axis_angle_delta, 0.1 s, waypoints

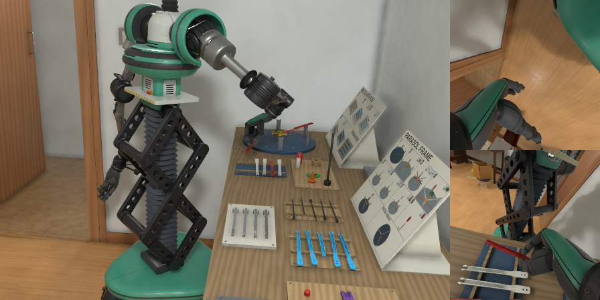R 253 -246 850, -22 -18 -96, -58 81 -2, 0, tips 15 37 124, 16 58 125, 7 44 69, -10 40 61, -20 39 55. L -163 356 489, -84 -16 -51, -37 -53 76, 96, tips 15 12 123, 21 -106 124, 4 -106 125, -13 -107 122, -28 -104 102. Base. Camera -861 -1580 1426, 56 76 -33, 81 -58 4

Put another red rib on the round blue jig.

right position: 6.3 6.0 4.1; rotation: -0.03 0.08 -1.00 26.7; thumb: 0.1 1.0 -0.3; index: 0.1 -0.8 -0.3; middle: 0.0 0.0 -0.3; ring: 0.0 0.0 -0.3; little: 0.0 0.1 -0.2
left position: 0.0 0.0 0.0; thumb: 0.0 0.0 0.0
base: 0.0 0.0 0.0
